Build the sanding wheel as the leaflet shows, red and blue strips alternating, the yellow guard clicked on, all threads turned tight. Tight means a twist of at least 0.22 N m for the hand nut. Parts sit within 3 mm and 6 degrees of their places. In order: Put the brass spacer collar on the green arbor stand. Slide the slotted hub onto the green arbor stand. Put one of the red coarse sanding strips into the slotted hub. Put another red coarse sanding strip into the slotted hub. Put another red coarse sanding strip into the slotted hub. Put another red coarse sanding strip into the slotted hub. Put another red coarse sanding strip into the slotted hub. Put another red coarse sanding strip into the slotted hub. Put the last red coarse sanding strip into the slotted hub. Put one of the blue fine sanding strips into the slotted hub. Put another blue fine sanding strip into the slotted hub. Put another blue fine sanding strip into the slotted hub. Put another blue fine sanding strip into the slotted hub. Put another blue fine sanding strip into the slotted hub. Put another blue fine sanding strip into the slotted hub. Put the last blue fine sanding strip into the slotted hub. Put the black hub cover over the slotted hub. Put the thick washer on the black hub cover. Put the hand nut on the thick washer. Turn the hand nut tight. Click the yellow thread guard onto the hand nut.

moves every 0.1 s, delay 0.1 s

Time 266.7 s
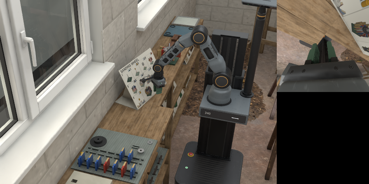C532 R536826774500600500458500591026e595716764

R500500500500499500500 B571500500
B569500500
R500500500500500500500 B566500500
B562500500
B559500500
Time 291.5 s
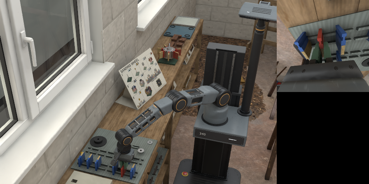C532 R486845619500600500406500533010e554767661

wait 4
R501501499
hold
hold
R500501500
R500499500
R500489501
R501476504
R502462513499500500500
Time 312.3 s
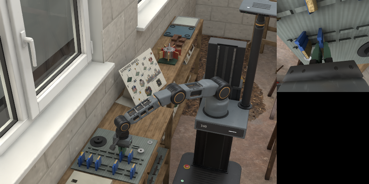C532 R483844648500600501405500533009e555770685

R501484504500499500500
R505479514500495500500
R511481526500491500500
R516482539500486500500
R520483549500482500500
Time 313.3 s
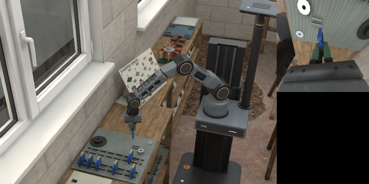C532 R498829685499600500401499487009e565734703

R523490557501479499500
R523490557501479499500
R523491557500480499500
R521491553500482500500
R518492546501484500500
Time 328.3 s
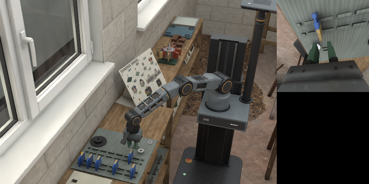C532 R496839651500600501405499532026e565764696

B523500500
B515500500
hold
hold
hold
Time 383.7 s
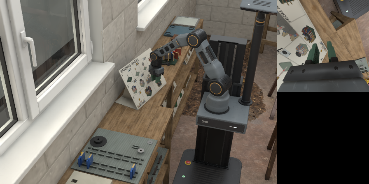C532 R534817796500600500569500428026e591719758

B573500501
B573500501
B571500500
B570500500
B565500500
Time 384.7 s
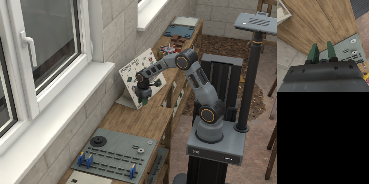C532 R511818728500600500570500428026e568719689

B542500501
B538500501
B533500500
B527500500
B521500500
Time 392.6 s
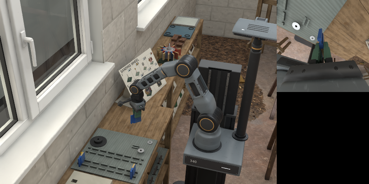C532 R504814694500600500456500590009e565715663

B456500499
B451500500
B446500500
B442500500
B439500499
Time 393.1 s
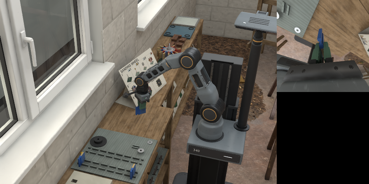C532 R511814717500600500456500590009e572715686

B437500499
B434500499
B430500500
B429500500
B427500500
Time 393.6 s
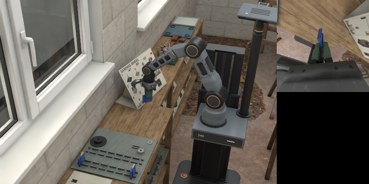C532 R522814750500600500456500590009e583715719

B426500499
B426500499
B425500499
B425500499
B426500499
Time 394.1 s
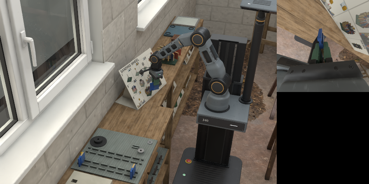C532 R535814788500600500456500590009e596715757

B425500500
B428500500
B430500499
B432500499
B434500499
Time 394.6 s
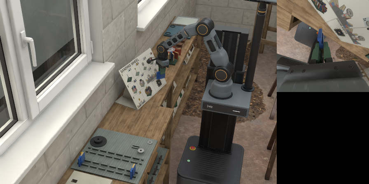C532 R548814826500600500456500590009e609715794

B437500500
B440500500
B444500500
B448500499
B452500499
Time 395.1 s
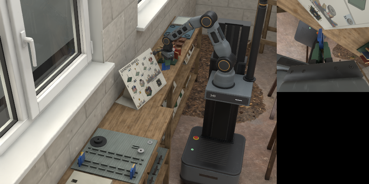C532 R559814858500600500456500590009e619715826

B456500500
B460500500
B465500500
B471500500
B476500500
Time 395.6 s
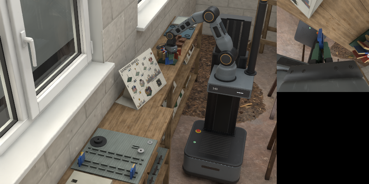C532 R566814880500600500457500590009e627715848

B481500500
B487500500
B493500500
hold
hold
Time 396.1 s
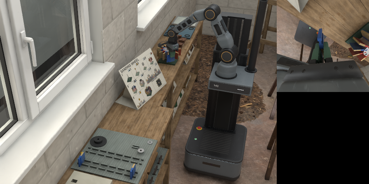C532 R569814888500600500457500590009e630715856

hold
R504500510500504500500
R508500523500509500500
R512499539500514500500
R516499550500519500500
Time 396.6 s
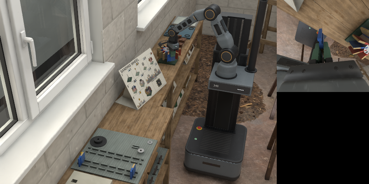C532 R571814893500600500462500593009e630715858

R519500557500522500500
R520501561500523500500
R520502564500524499500
R520503563500524499500
R519505559500522500500
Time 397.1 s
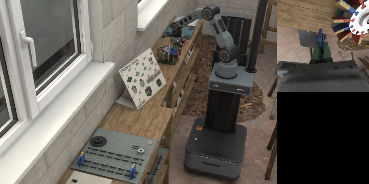C532 R580814923500600499501501600009e631720872

R516507552501519500500
R512507540501515500500
R507506526501510500500
R503503512501505500500
hold
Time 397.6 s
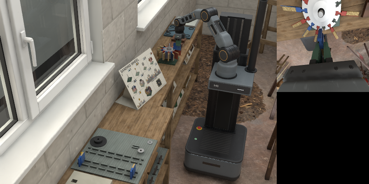C532 R587818947500600499532501595009e631729885

hold
hold
R500506500
R500514500
R500524500
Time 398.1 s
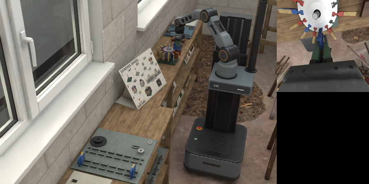C532 R588820948500600499533501594009e630730886

R500530500
R500531500
R500527500500500500510
R500517500500500500505
R500507500
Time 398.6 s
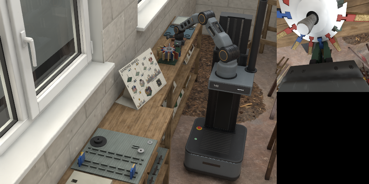C532 R588834948500600499533501594010e628736890

R500501500
hold
hold
hold
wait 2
R500490499
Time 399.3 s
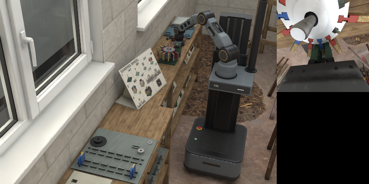C532 R588835948500600499533501594014e627737891

R500480498500499500512
R500475492500495500500
R499476483500491500500
R497477471500485500500
R497479461500480500500
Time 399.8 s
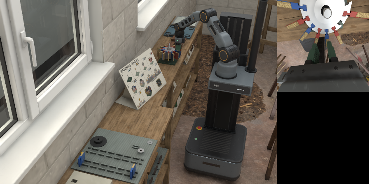C532 R587825943500600499524501597026e629731886

R497484458500478500500
R497488462500479500500
R497492471500484500500
R498496480500490500500
R499498490499495500500
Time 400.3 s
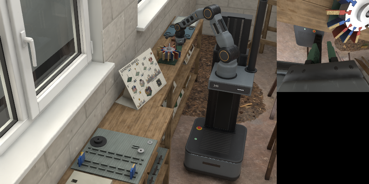C532 R586818924499600500490500599026e633720873

R500499497
hold
hold
hold
B502500500
B506500500
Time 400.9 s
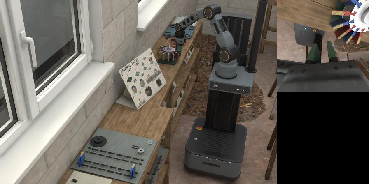C532 R586817922500600499487501599026e633719872

B511500500
B516500500
B521500500
B526500500
B530500500
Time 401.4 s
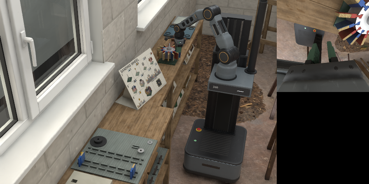C532 R584817916500600499487501599026e631719865

B534500501
B538500501
B542500501
B546500500
B550500500
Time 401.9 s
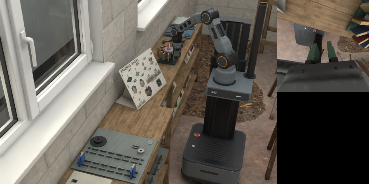C532 R577817898500600499487501599026e625719847

B554500500
B558500501
B560500501
B563500501
B565500501
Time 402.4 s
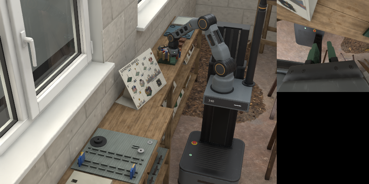C532 R568817870500600499487501599026e615719819

B568500501
B570500500
B572500500
B574500500
B575500501
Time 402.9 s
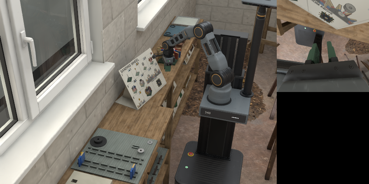C532 R556817835500600499487501599026e603719785

R500500500 B575500501
B576500501
B576500501
B576500501
B576500501
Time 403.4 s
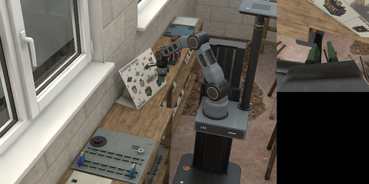C532 R543817796500600499486501599026e590719746

B576500501
B575500501
B573500500
B571500500
B570500500
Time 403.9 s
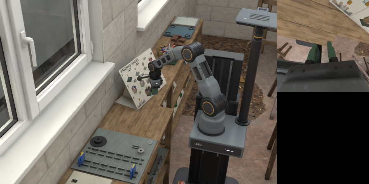C532 R530817758500600499486501599026e578719708

B568500501
B566500501
B564500501
B560500501
B557500500
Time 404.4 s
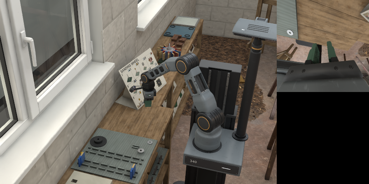C532 R518817723500600499486501599026e566719673

B554500500
B550500500
B547500501
B543500501
B539500500
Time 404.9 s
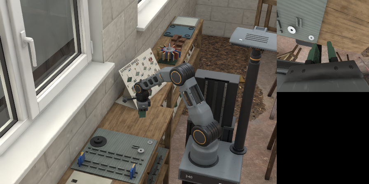C532 R509817696500600499486501599026e557719646

B535500500
B530500500
B526500500
B521500500
B517500500
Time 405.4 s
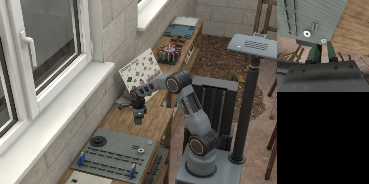C532 R504817679500600499486501599026e552719629

B512500500
B507500500
hold
hold
hold
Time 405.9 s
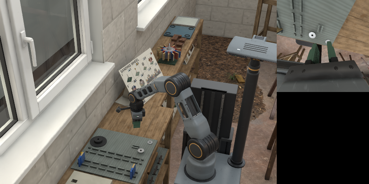C532 R502817673500600499486501599026e550719623

hold
R491502496500496500500
R481505491500492500500
R468508484500487500500
R458511480501482500500
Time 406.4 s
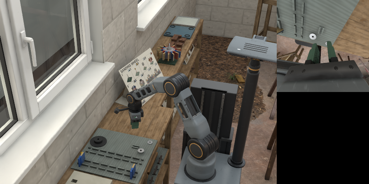C532 R498818672500600499480501598026e548720623

R449512477501479500500
R446514474501477501500
R446514473500477501500
R445514474500477501500
R444514474500477501500
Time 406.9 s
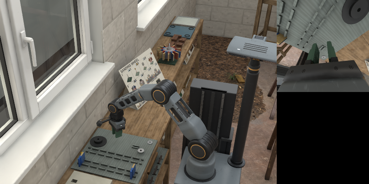C532 R472825659500600500445500583026e533729621

R445514473501477501500
R445514473501477501500
R445514475500477501500
R449513477500478501500
R456512480500482500500
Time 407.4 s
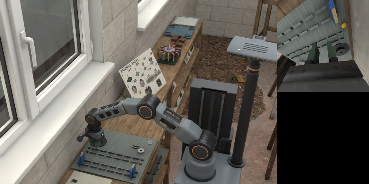C532 R442833645499600500415499552026e515749617

R467510485500487500500
R479508490499491500500
R490503495
R497501499
hold
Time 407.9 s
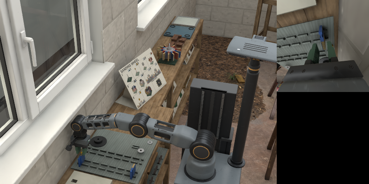C532 R427837638500600500405500532026e507772614

R500500500500500500500
hold
hold
R501507500
R501514500500500500474
R500517500
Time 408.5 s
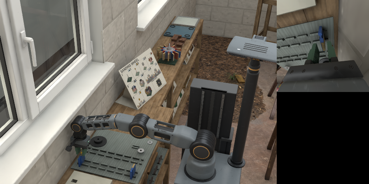C532 R427839638500600499405500532026e507772614

R499513500
R500508500
hold
hold
hold
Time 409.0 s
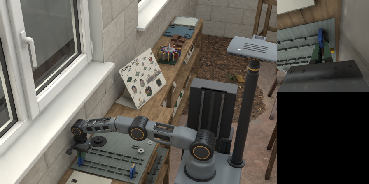C532 R427844638500600499405500532010e506776614

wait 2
R502491501
R506482502
R517477507500502501500
R530478511500505501500
R542477515500507501500
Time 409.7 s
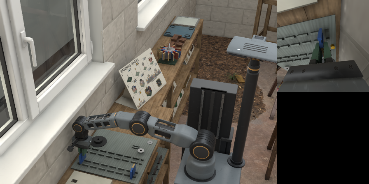C532 R430838639499600500406499533009e508765614

R552477519500508500500
R559477523500508499500
R561477524500509498500
R560479523500509498500
R560479524500509498500
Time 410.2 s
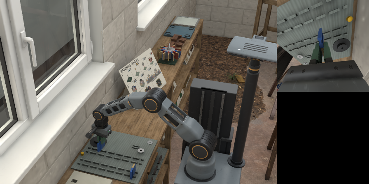C532 R458826650498600500412498547009e525735618

R559480524499509499500
R556481523499509499500
R544485518500507498500
R531489512500505498500
R517494507
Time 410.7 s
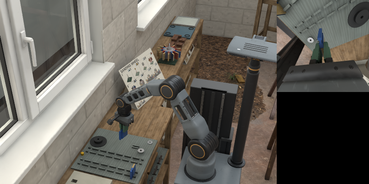C532 R487815661499600500420499560009e544720619

hold
hold
hold
hold
B499500500
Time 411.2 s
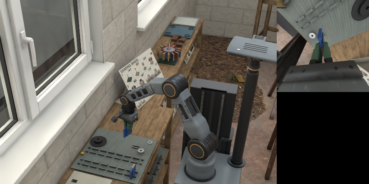C532 R491814663500600500421500562009e547718618

B495500500
B490500500
B486500500
B481500500
B476500499
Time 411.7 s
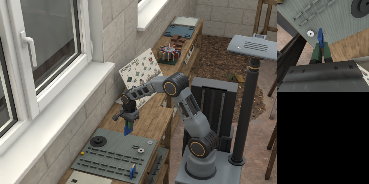C532 R493814668500600500421500562009e548718622

B472500499
B468500499
B464500499
B460500499
B456500499
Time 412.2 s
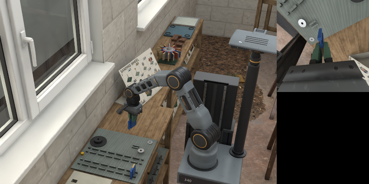C532 R498814684500600500421500562009e553718637

B452500499
B448500499
B444500499
B442500499
B440500499
